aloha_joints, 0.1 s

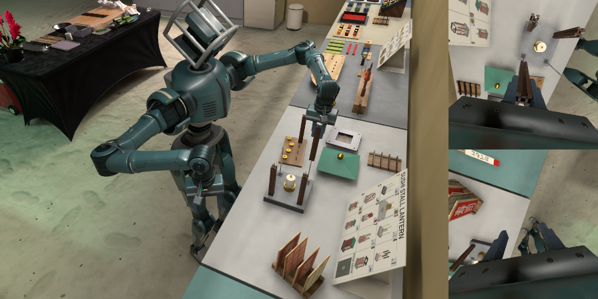R joints 116 76 -103 107 -80 99 -104, 401 -388 324, -1 0 -100, -70 -71 0, 66. L joints 111 31 -104 85 108 -89 -24, 511 151 327, 0 1 -100, -97 -25 0, 22. Torso joints 488. Base. Camera 843 -791 1086, -50 56 -66, 77 64 -4
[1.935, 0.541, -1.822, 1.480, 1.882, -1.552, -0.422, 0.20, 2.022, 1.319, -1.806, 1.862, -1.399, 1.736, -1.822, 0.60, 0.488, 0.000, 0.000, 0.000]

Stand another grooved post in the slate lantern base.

[1.887, 0.544, -1.875, 1.512, 1.844, -1.465, -0.406, 0.00, 2.023, 1.318, -1.806, 1.861, -1.399, 1.736, -1.822, 0.60, 0.488, 0.000, 0.000, 0.000]
